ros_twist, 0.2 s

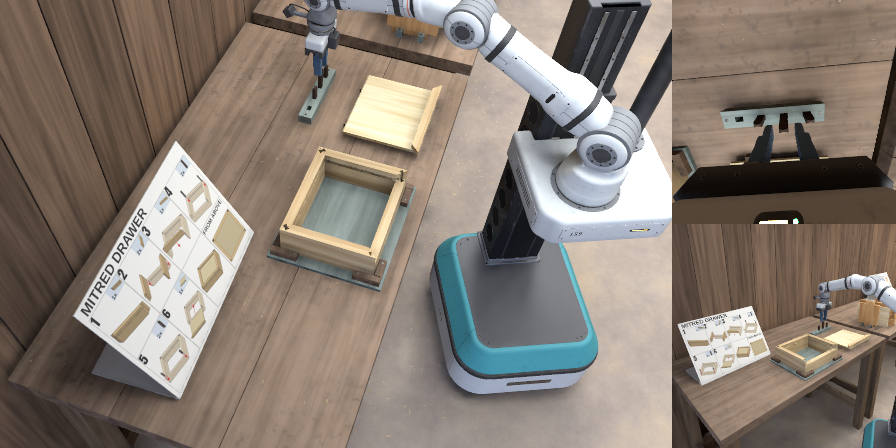R -347 -605 94, 1 0 -100, -91 41 -1, 30. Base. Camera 1034 -730 1303, -58 8 -81, 9 100 3

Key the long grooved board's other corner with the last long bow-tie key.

twist: {linear: {x: 0.006, y: -0.003, z: -0.038}, angular: {x: 0.04, y: 0.02, z: 0.00}}
gripper: {position: 0.030}
cmd_vel: {linear: {x: 0.000, y: 0.000}, angular: {z: 0.00}}
